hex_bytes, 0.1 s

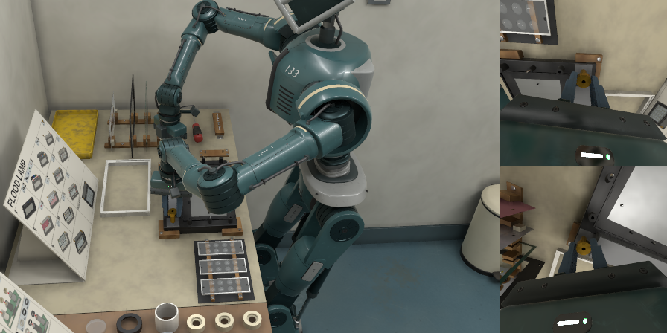R -184 1049 1483, 0 100 0, 68 0 -73, 25. L -146 1047 1200, -1 100 0, -100 -1 5, 25. Base. Camera 1124, 4 59 81, 100 -7 0

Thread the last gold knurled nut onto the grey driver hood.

8077F1800800800800E1D800800800800800800E26800800800
